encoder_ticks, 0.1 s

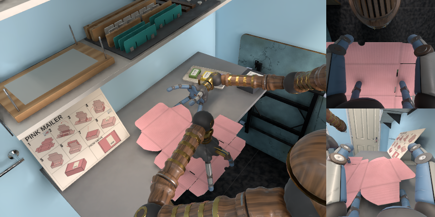R joints 67 48 -84 71 139 -70 33, 728 -250 995, 24 97 -4, 72 -21 -66, 195, tips 0 -110 179, 109 0 179, 0 109 179, -112 2 178. L joints 28 61 -98 118 64 -98 35, 471 -21 922, -4 1 -100, -57 82 4, 195, tips 0 110 179, 109 0 179, 0 -111 178, -110 0 179. Torso joints 417. Base. Camera 146 607 1940, 47 -57 -67, -83 -54 -13
2807,2592,1087,2860,3630,1252,2424,195,0,-110,179,109,0,179,0,109,179,-112,2,178,2369,2746,936,3390,2771,938,2446,195,0,110,179,109,0,179,0,-111,178,-110,0,179,417,0,0,2048

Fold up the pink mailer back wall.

2803,2594,1088,2856,3632,1251,2427,195,0,-110,179,109,0,179,0,109,179,-109,-1,179,2349,2741,934,3347,2793,930,2432,195,0,110,178,110,0,179,0,-110,179,-109,0,178,416,0,0,2048
